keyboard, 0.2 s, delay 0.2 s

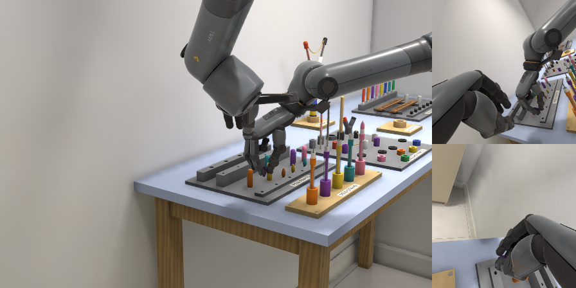R 103 417 1247, -2 100 1, -99 -2 -16, 3, tips 17 36 123, 24 56 124, 6 55 125, -13 40 65. L 54 284 1093, 10 86 50, 8 50 -86, 14, tips 17 -32 124, 25 -62 124, 6 -62 125, -14 -63 121. Camera 491, 0 28 96, 100 1 0

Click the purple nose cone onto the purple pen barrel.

R> d35 r28 w3 i1 q6 j1 x3 L> x1
